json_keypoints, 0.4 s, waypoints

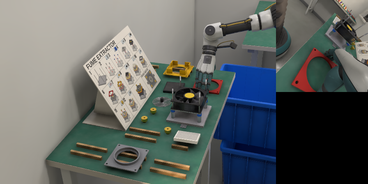R 332 -486 7, 3 -1 -100, 45 89 0, 96, tips 15 -19 119, 21 113 120, 4 117 119, -12 112 119, -27 105 102. Base. Camera 815 1012 893, -9 -86 -50, -99 14 -6
{"arm": {"points": [328.4, -484.2, 126.7, 306.0, -537.4, 6.6, 358.1, -433.7, 7.0], "thumb": [15.1, -18.9, 119.2], "index": [21.0, 112.7, 120.0], "middle": [4.4, 117.1, 118.6], "ring": [-12.3, 112.3, 119.1], "little": [-27.3, 105.1, 101.6]}, "base": [0.0, 0.0, 0.000]}

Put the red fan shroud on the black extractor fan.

{"arm": {"points": [327.2, -483.6, 124.6, 303.5, -537.7, 5.1, 355.7, -434.2, 4.2], "thumb": [14.3, -1.7, 123.4], "index": [21.1, 101.8, 123.9], "middle": [4.3, 108.4, 121.6], "ring": [-12.3, 108.0, 120.3], "little": [-28.3, 105.9, 100.7]}}
